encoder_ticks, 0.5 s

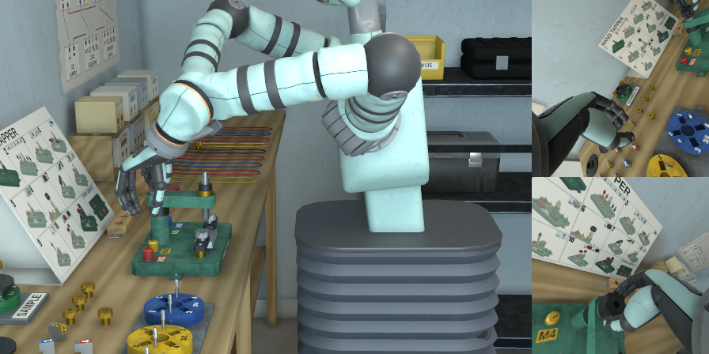R joints 127 17 -104 90 125 -103 166, 458 51 161, 0 -1 -100, 76 -64 0, 37, tips 12 13 104, 20 63 105, 6 63 105. L joints 60 124 -62 114 137 -48 -6, 403 454 218, 0 0 -100, -94 34 0, 19, tips 13 -24 105, 20 -55 105, 5 -55 105. Torso joints 253. Base. Camera 127 1760 617, 6 -96 -26, -100 -6 -1
3488,2239,868,3075,3468,878,3938,37,12,13,104,20,63,105,6,63,105,2735,3456,1345,3342,3610,1499,1983,19,13,-24,105,20,-55,105,5,-55,105,253,0,0,2048

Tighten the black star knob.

3420,2319,934,3181,3285,923,3783,39,12,12,104,20,65,105,6,64,105,2733,3454,1344,3343,3606,1502,1984,19,12,-23,104,20,-56,105,5,-55,105,254,0,0,2048
